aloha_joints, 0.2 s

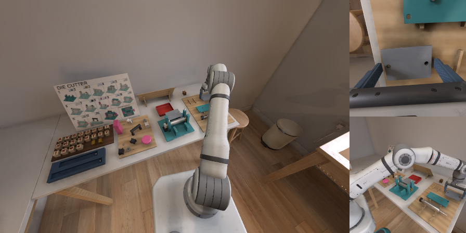R joints 23 58 56 0 66 -36, 716 -280 34, 0 0 -100, -22 97 0, 110. Torso joints 428. Base. Camera 1 135 657, 65 -13 -75, -19 -98 0
[0.404, 1.020, 0.973, 0.003, 1.151, -0.632, 1.00, 0.428, 0.000, 0.000, 0.000]

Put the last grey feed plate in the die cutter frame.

[0.405, 1.023, 0.972, 0.003, 1.149, -0.633, 1.00, 0.428, 0.000, 0.000, 0.000]
